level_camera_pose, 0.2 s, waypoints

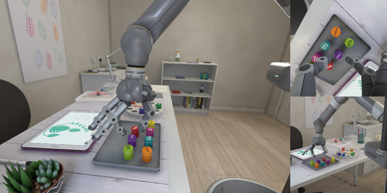R -35 245 429, -4 100 -3, -87 -5 -49, 42, tips 0 -34 176, 30 124 157, 0 31 178, -30 124 157. Base. Camera 323, 1 30 96, 100 -3 0
R491561357496600497413495451042t500500500i500500500m500500500r500500500 B500500500

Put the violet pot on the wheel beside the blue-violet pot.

R491561357496600497413495451041
